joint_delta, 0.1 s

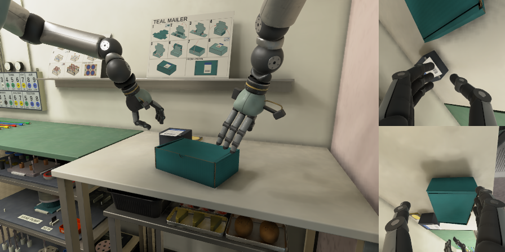R joints 98 43 -126 88 -38 12 -38, 618 -223 146, 18 34 -92, -98 8 -16, 126, tips 0 -75 145, 23 74 147, 0 74 147, -23 74 147. L joints 76 38 -98 104 -52 -43 112, 616 130 146, 57 -7 -82, -70 48 -53, 32, tips 0 25 145, 23 -23 146, 0 -24 146, -23 -24 146. Torso joints 897. Base. Camera 0 -472 315, 80 56 -21, 57 -82 0

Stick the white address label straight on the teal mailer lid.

R500500500499500500500499t500500500i500500500m500499500r500499500 L475475497494525394561500t500500500i500500500m500500500r500500500 B500500500
